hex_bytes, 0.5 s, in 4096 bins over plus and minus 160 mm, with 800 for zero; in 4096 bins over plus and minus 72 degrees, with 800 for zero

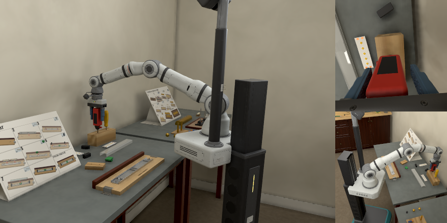R -414 425 1824, 1 100 0, -89 1 46, 66. Base. Camera 587, 1 20 98, 100 -3 0

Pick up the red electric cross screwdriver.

7FE7F97FE7FF800805EE6800800800
